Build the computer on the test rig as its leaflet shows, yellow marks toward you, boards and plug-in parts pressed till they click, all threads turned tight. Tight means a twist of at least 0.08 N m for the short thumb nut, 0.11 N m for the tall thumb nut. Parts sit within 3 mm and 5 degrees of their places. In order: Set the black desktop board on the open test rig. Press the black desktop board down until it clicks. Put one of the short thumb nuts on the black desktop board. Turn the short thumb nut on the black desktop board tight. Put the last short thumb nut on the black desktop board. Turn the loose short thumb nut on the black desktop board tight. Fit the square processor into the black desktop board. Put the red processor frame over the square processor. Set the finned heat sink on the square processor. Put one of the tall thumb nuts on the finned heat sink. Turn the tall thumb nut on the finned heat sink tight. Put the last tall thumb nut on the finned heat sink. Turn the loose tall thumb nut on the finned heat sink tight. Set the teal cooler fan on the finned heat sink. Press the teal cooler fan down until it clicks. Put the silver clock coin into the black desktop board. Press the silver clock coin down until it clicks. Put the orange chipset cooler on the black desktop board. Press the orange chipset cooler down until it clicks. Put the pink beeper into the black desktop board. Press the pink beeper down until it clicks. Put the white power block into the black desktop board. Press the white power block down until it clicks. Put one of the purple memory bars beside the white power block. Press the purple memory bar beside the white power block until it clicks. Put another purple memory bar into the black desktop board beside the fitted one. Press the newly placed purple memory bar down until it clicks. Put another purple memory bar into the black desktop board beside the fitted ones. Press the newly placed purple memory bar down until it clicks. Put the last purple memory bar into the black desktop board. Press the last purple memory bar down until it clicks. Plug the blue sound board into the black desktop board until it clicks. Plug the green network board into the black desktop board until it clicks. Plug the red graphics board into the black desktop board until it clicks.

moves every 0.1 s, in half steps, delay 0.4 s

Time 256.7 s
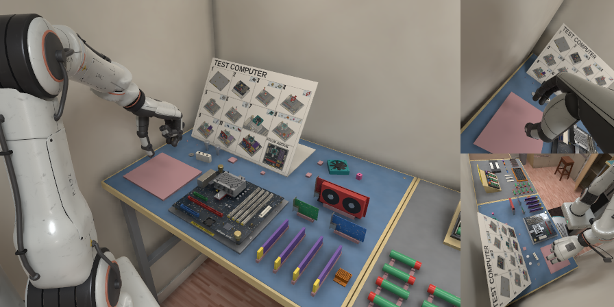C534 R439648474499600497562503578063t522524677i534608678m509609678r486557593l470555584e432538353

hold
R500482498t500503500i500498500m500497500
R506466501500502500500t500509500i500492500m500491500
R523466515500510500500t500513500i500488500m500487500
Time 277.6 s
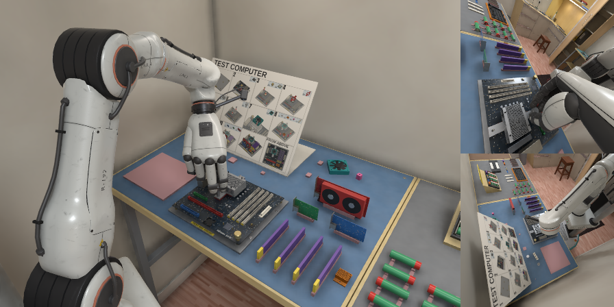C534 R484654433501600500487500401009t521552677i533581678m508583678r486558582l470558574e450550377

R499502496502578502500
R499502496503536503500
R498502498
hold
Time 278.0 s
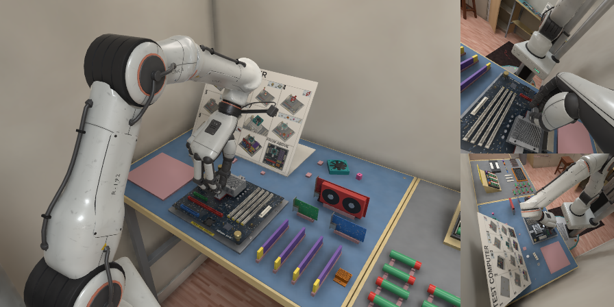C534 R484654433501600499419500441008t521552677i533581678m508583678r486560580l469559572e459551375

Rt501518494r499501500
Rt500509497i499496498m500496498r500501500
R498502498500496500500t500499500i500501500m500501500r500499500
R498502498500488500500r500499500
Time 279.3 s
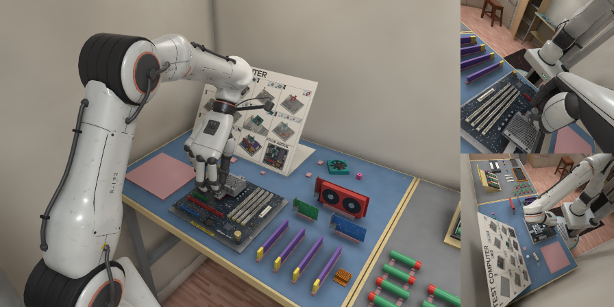C534 R484653433499600501468500405020t521546677i534587678m508589678r486559580l469559572e453550377

R497496497500392498500r500499506
R497496497500392500500r500500503l500500502
R499498496500390498500r500500503l500500502
R499498496500394498500
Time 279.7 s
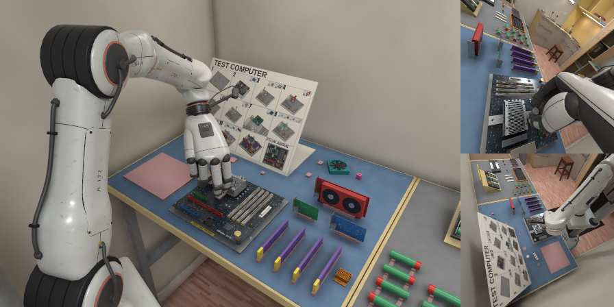C534 R484654433499600500547500412019t521546677i534587678m509587678r486557589l469556580e443544369

R497498495500396498500l501500502
R499498496502398498500l501499501
R499498496502408500500
R499498496502420500500
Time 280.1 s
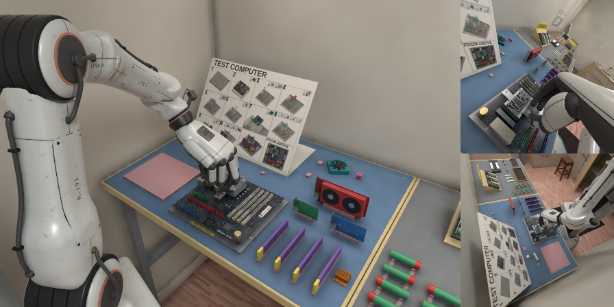C534 R484654432499600499596501474019t521546677i534587678m509587678r486557593l469556583e437537348

R499500496504430499500
R501500496504454499500
hold
R500498498
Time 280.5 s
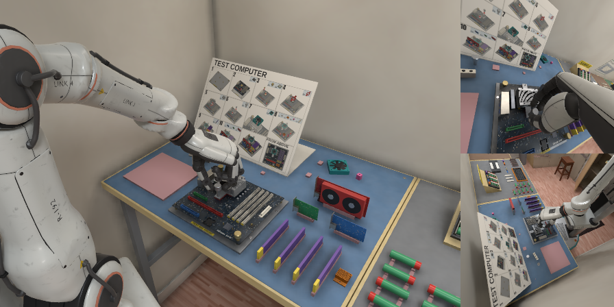C534 R484654432499600498590502543019t521546677i534587678m509587678r486557594l470555584e433536329

hold
Rt500503500i500498500m500498500
Rt500507500i500495500m500495500
R500498498500502500500i500495500m500495500
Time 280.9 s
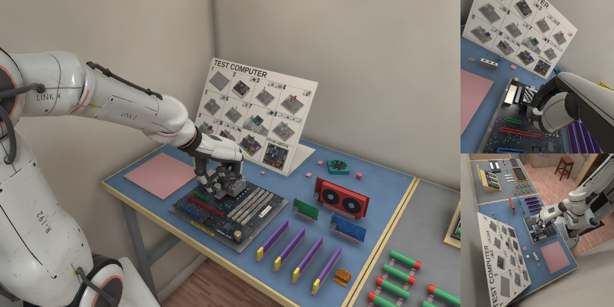C534 R484654432500600499580501560019t521546677i534587678m509587678r486557594l470555584e431536325

R500498500500508500500t500501499i500495500m500495500
R500500500500516500500t500505498i500499499m500498499
R500502500500542500500t501513496i499496498m499495497r500500498l500501498
R500500500500572502500t502520494i499494497m499492496r500500496l501500496
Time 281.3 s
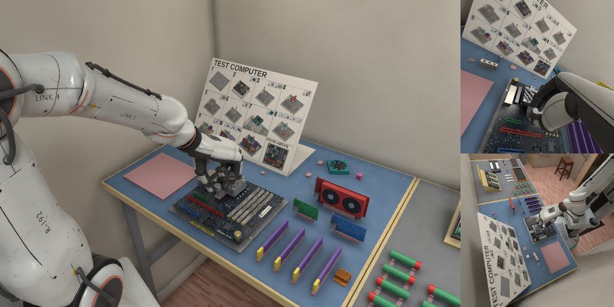C534 R484654432500600500580501559013t521549678i534583678m509584679r486557594l470555584e431536325

R502500500500590500500t503522493i498492497m499490495r500500496l501501496
R502500500498598500500m500491496r500500496l501501496
R502500500498604500500r500500496l501501496
R504500501498606502500r500500496
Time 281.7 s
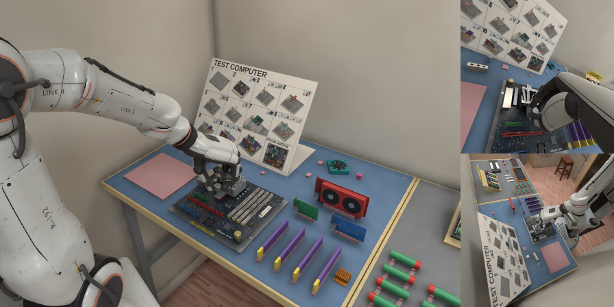C534 R483654432499600500595501531010t520551677i534581677m509583678r486557592l470556582e434536331

R504500501498606502500r500501496l500501497
R504500501498608502500r499501496l500501497
R504500499498608502500
R504500499497608503500r499501497l500501497
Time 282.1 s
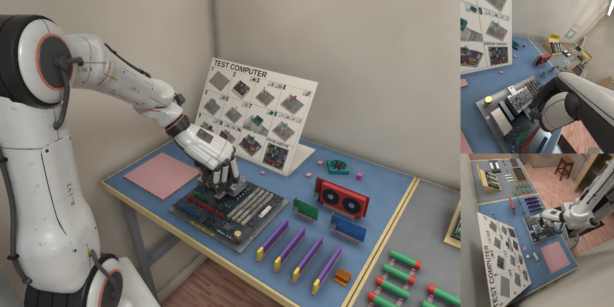C534 R483654432500600501590501457009t520551677i534581677m509582678r486557586l471557577e437538353

R505500497499606504500
R503502497500608502500
R503500497500606502500r500502498l500501499
R503500495502606502500
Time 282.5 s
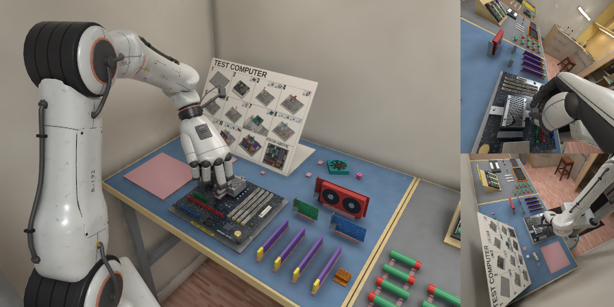C534 R484654433500600500531500405009t520551677i534581677m509582678r486558582l470558574e445546372

R503502495502608502500
R501500494502608502500r500502499
R501500496502586502500
R501500496503544503500
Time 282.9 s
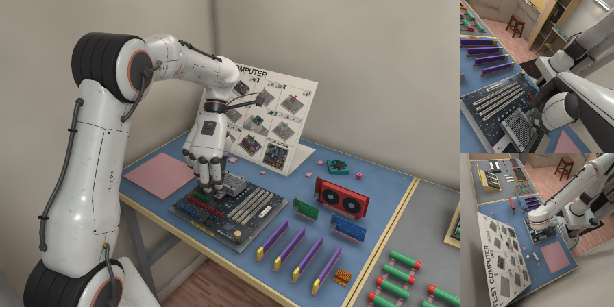C534 R484654433501600499452500412009t520552677i534581677m509582678r486559580l469560572e455551378

R501500496504512501500
hold
R500500498502500500500
Rt502511497i499495499m500495498
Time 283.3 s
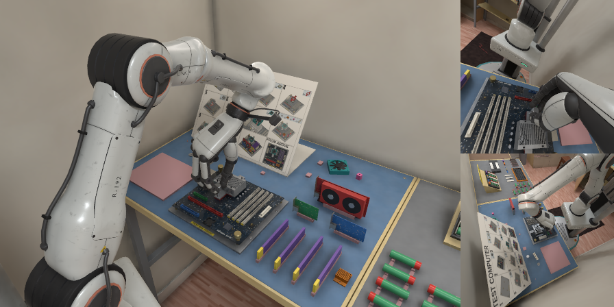C534 R484654433500600498412499453009t520552677i534582677m509582678r486561579l469560572e460551374

R500500498502498500500t500501500i500499500m500499500
R500500498502490500500t500499500i500501500m500501500
R500500498500480500500t500499500i500502500m500501500
R500500498500460500500t500498500i500502500m500502500
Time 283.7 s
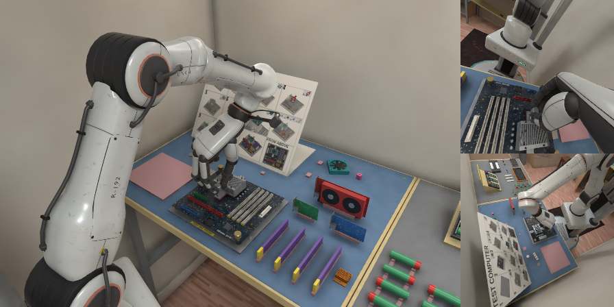C534 R484654433500600499411499455009t520552677i534582678m509583678r486561579l469560572e460550373

R498496498500426500500t500498500i500502500m500503500
R498496498500400498500t500497499i500502499
R498496502500392498500i500501499m500502499
R498498500498392498500t500498500m500500499r500499502l500499502
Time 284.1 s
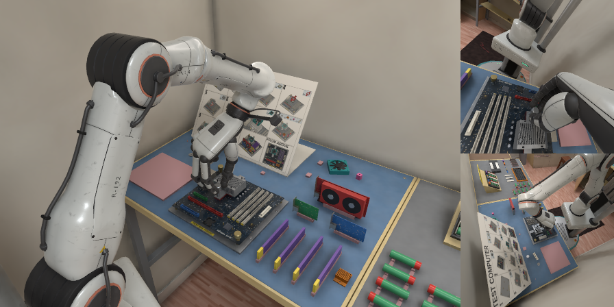C534 R484654433499600500420499441013t521549677i534584678m509584678r486561579l469560572e459551374

R498498500498394498500i500500501m500499500r500495505l501496504
R498496500498392498500m500500501r500497508l500498506
R497496497498390498500i500500501r500499505l502497506
R497498497498392498500r500500503l502498504
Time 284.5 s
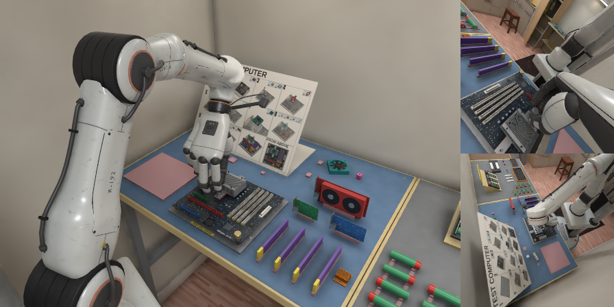C534 R484653433499600501484501401018t521547676i534586677m509587677r486561580l469559572e451549376

R498498498500394498500i500501500r500500503l501498504
R498496498500392498500
R497496495502394498500r500500503l500500502
R497498495502396498500r500500503l500501502
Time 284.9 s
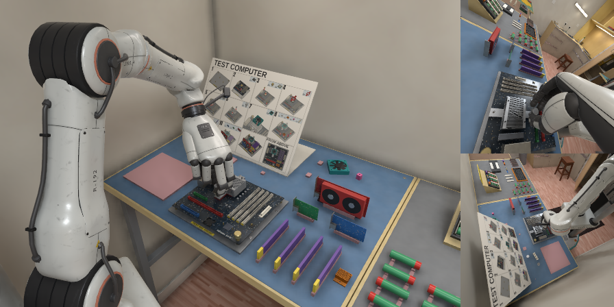C534 R484654433499600500561500421019t521546677i534586678m509587678r486557587l470555580e441543366

R499498496502400498500r500500503
R499498496502408500500r500500503l500501502
R499500496502418500500
R499500496504426499500
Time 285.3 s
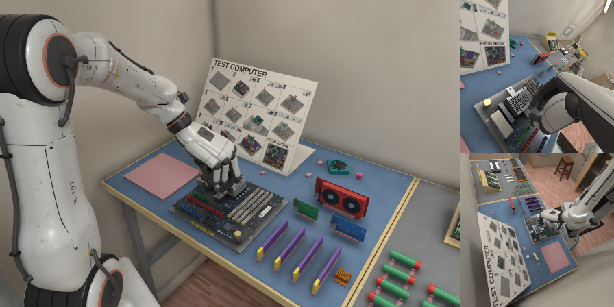C534 R484654432499600499600501491020t521546677i534587678m509587678r486557591l470555583e436536343

R501500496504448499500
R501498496502478500500
R500498498502496500500
hold
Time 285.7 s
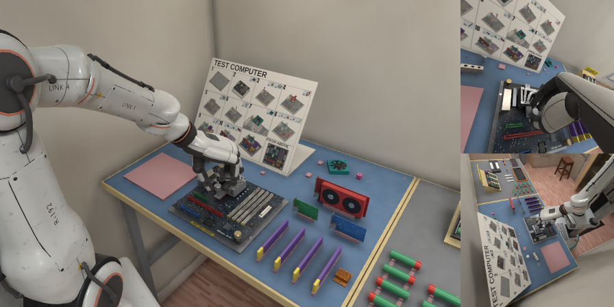C534 R484654432499600499585501552019t521546677i534587678m509587678r486557594l469556585e432536327

hold
Rt501501500m500499500
R500498500500502500500t501505500i500495500m500495500
R500498500500504500500m500494500
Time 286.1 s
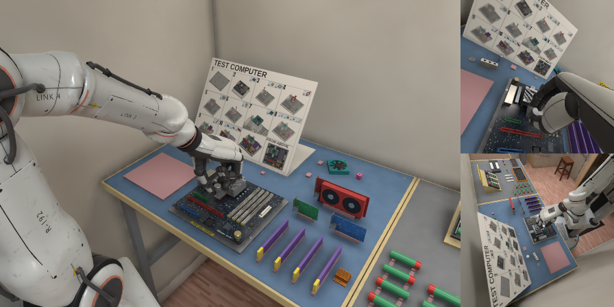C534 R484654432500600499580501560019t521546677i534587678m509587678r486557594l469556585e431536325

R500500498500510500500t500505500i500495500m500494500
R500500498500520500500t500500499i500495500m500499500
R500500500500548502500t500502499i499499500m500498499
R500502500500576502500t501509497i499497498m500495497r500500498l501500499
R500502500498590500500t502516496i498495498m499491496r500500496l501501496
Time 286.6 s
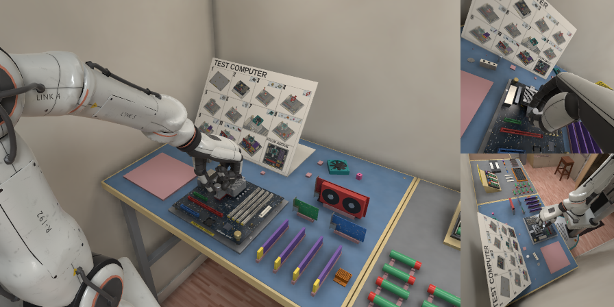C534 R484654432500600500581501558013t521548677i534582678m509583679r486557594l469556585e432536325

R500500500498598500500t502521494i498492497m499489495r500500496
R502500500498602500500r500500496l501501496
R502502500498606502500t502519494i498491497r500500496l501501497
R504502501498606502500r500500496l500501497
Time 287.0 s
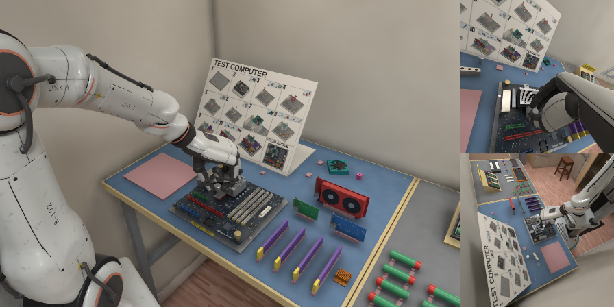C534 R484654432499600500598501519011t521550676i534581678m509582678r486557593l470556584e435536337

R504502501498606502500r499501496l500501497
R502502498498608502500r499501496l500501497
R502502498497608503500
R502502498499608504500r500501496l500501497
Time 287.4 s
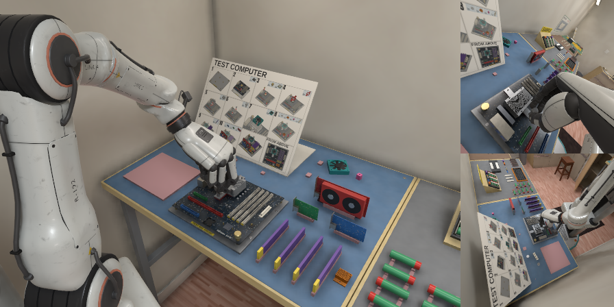C534 R484654432500600501583501444009t521551676i533581678m508582678r486557587l470557579e439540359

R503502497500606502500
R503502497502606502500
R503502497502606502500r500502498l500500499
R503502497502608502500
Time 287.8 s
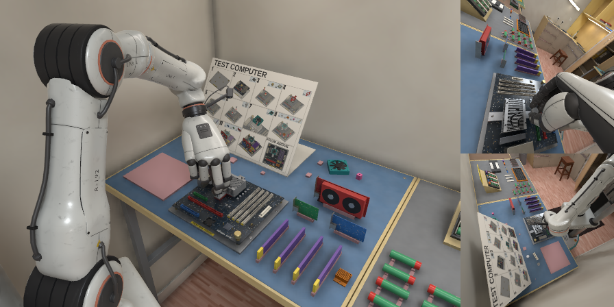C534 R484654433500600500516500401009t521551676i533581678m508582678r486558583l469558575e448548375

R503502497502606502500
R503502497503578503500
R502502498503536503500
hold
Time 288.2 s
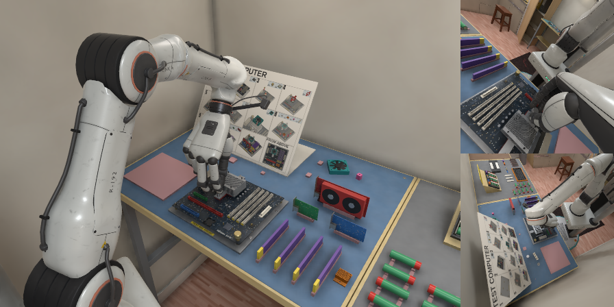C534 R484654433501600499440500420009t521551676i533581678m508582678r486560580l469559573e458551377

R500502498
Rt501517495m500491497r499501500
Rt500508498i499496499m500496499r500501500
R500502498502496500500t501500500i500501500m500500499r500499500
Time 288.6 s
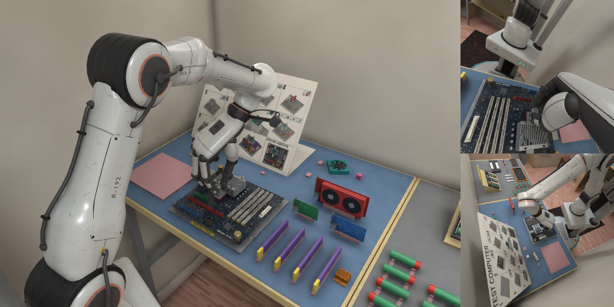C534 R484654432499600498411499455009t521551676i533581678m508582678r486560579l469559573e460550373

R500502498502488500500t500499500m500501500r500499500
R500500498502478498500t500499500i500502500m500502500
R500498498500452498500t500498500i500502500m500502500
R500496500500420500500t500497500i500503500m500503500
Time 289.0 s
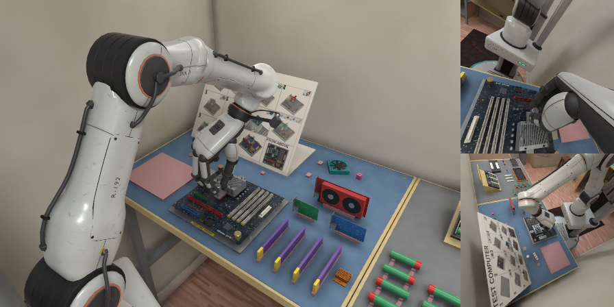C534 R484654432499600499411499454010t521550677i533582678m508582678r486560580l469559573e460550373

R500498500500400500500m500503500
R498498500498392498500m500502500
R498498500498392498500i500501500r500500501l500499501
R498496500498392498500r500499502l500499502
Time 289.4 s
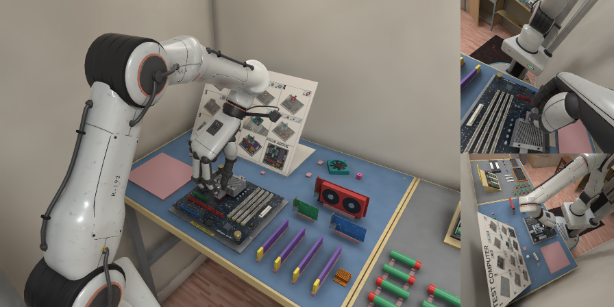C534 R484654433499600500433500425015t522548677i534584678m508585678r486560580l469559573e458551376

R498496498498392498500r500498506l501497504
R497496497498392498500r500499504l501498507
R497498497498392500500r500499509
R498498498500392498500l501500503
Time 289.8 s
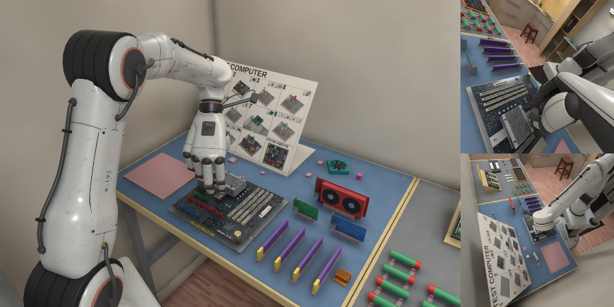C534 R484654433499600501509501400019t522546677i534586678m508587678r486559581l468558574e448548375

R498498498500392498500r500499506l501500502
R497496497500392498500l501500502
R499498496502398498500r500500502l500500502
R499500496502400500500l500500502
